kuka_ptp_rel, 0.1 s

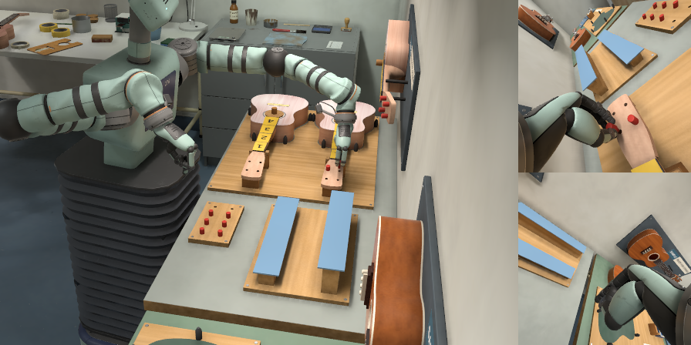R joints 108 125 -79 125 118 -87 67, 382 -434 287, 0 1 -100, 97 -25 0, 0, tips 17 37 67, 15 39 104, 5 37 62. L joints 92 37 -77 53 132 -74 -24, 636 91 93, -1 14 -99, -29 95 14, 5, tips 13 -29 104, 21 -46 105, 6 -46 105. Torso joints 236. Base. Camera 893 -1485 934, -27 83 -49, 95 32 2

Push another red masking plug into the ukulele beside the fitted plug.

L: PTP_REL {A1 -0.26, A2 -0.48, A3 0.10, A4 -0.76, A5 -0.10, A6 0.06, A7 -0.46}
L: GRIP(0.0)
